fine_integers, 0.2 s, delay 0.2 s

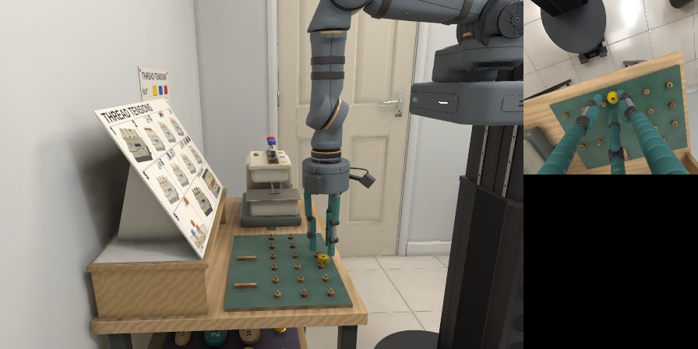R 410 131 49, -1 0 -100, -42 91 0, 35. Base. Camera 561 832 413, -2 -96 -26, -100 2 -2
41023,13076,4923,6658,-30596,0,3539,0,0,0

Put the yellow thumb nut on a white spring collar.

41115,13013,2495,6660,-30629,16,3541,1,1,0
